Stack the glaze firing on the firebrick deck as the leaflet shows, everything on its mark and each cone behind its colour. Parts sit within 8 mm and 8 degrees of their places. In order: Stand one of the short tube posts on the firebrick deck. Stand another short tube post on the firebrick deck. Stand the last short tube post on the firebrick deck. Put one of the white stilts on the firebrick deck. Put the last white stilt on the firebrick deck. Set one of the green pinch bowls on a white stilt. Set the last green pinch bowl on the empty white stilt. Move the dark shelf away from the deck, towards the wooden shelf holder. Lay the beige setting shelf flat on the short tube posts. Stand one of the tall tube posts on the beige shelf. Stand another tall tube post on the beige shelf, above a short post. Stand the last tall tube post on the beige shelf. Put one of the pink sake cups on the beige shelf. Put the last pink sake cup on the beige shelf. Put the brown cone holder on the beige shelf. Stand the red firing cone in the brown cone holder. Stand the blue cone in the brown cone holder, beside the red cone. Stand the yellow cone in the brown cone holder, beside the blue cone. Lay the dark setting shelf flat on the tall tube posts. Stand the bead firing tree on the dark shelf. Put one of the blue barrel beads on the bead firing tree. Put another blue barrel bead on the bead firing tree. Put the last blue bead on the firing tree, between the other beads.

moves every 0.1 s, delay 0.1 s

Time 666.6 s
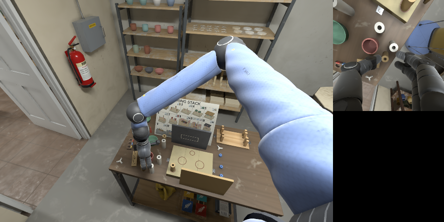C543 R468694356500600499522499402035t500470677i515528678m485528678e557554387

R486512500501497500500
R494508499
hold
hold
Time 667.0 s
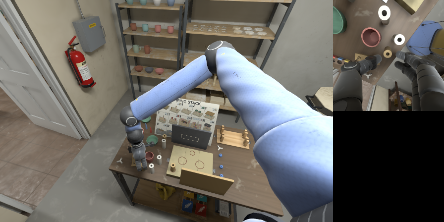C543 R463699357500600500525499403035t500470677i515528678m485528678e549558387

hold
R501507500
R503516501
R503521500e500514499
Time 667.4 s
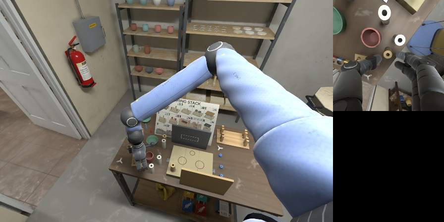C543 R463701357500600500525500403035t500470677i515528678m485528678e549559387

R501521499
R500517499
R499510499
R499504498
